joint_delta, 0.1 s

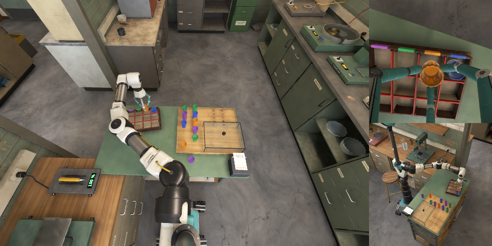R joints 81 34 84 50 -77 -93 108, 328 -809 98, 0 0 -100, -98 20 0, 38, tips 0 -24 198, 23 14 199, -22 13 199. Torso joints 438. Base. Head -88 58. Camera -16 -82 1050, 2 -52 -85, -100 -3 0

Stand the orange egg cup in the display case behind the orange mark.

R494499505500503505501485t500512497i481490494m519492494 B500500500 E500500
